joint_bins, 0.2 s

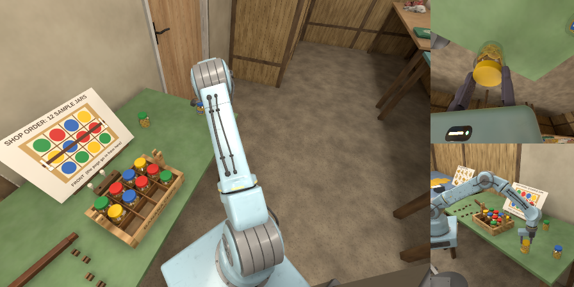R joints 18 55 -16 74 -1 62 52, 629 -276 126, 1 0 -100, 97 -26 1, 46. Torso joints 525. Base. Camera 5 140 751, 55 -38 -75, -57 -82 0

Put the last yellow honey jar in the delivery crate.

114 110 128 162 133 109 141 136 128 128 128 128
